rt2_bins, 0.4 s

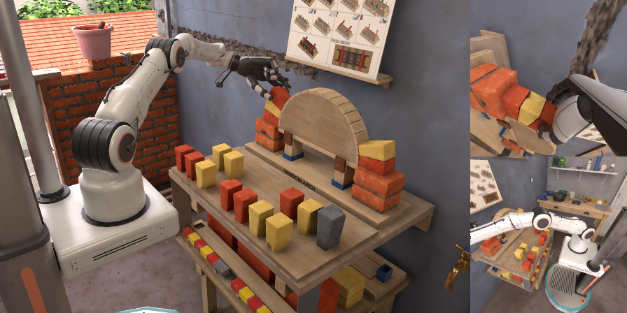R 787 211 251, 0 -90 -43, 100 0 0, 54, tips 22 27 177, 33 103 178, 9 103 178, -15 61 80, -31 60 72. Base. Camera -155 -823 709, 52 72 -46, 81 -58 -1

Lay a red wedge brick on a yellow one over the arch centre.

0 126 146 137 132 126 131 123 128 122 128 128 135 128 128 136 128 128 126 134 128 127 132 128 128 128
